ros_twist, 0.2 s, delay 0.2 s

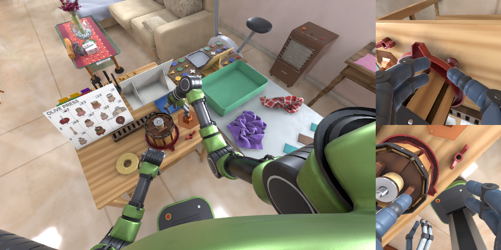R 591 -102 1057, 0 0 -100, -38 -93 0, 68, tips 0 -43 145, 12 42 146, -12 42 146. L 437 51 890, 39 -33 -86, -9 91 -40, 21, tips 0 20 145, 12 -19 147, -12 -19 147. Base. Camera 98 -20 1757, 49 -14 -86, -28 -96 0

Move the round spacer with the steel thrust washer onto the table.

right_twist: {linear: {x: 0.044, y: 0.171, z: -0.112}, angular: {x: 0.02, y: 0.00, z: 0.59}}
right_gripper: {position: 0.069}
right_thumb: {thumb_x: 0.000, thumb_y: 0.000, thumb_z: 0.000}
right_index: {index_x: 0.000, index_y: 0.000, index_z: 0.000}
right_middle: {middle_x: 0.000, middle_y: 0.000, middle_z: 0.000}
left_twist: {linear: {x: 0.000, y: 0.000, z: 0.000}, angular: {x: 0.00, y: 0.00, z: 0.00}}
left_gripper: {position: 0.022}
left_thumb: {thumb_x: 0.000, thumb_y: 0.000, thumb_z: 0.000}
left_index: {index_x: 0.000, index_y: 0.000, index_z: 0.000}
left_middle: {middle_x: 0.000, middle_y: 0.000, middle_z: 0.000}
cmd_vel: {linear: {x: 0.000, y: 0.000}, angular: {z: 0.00}}
